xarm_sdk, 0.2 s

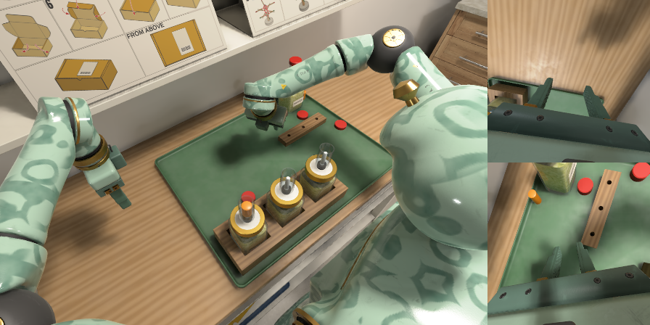R 580 -146 82, 24 -42 -88, -87 -50 0, 30. L 551 319 180, 0 1 -100, 100 -1 0, 60. Base. Camera 135 260 662, 51 -34 -79, -59 -80 -4
right.set_servo_cartesian([580.4, -146.4, 82.2, -180.0, -28.6, -60.2])
right.set_gripper_position(229)
left.set_servo_cartesian([551.4, 319.0, 179.8, 179.9, -0.6, 89.7])
left.set_gripper_position(463)
base.move(0.0, 0.0, 0.0)

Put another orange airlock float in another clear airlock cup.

right.set_servo_cartesian([623.1, -178.5, 70.4, -179.3, -29.3, -60.5])
left.set_servo_cartesian([551.4, 319.1, 179.6, 179.9, -0.6, 89.7])
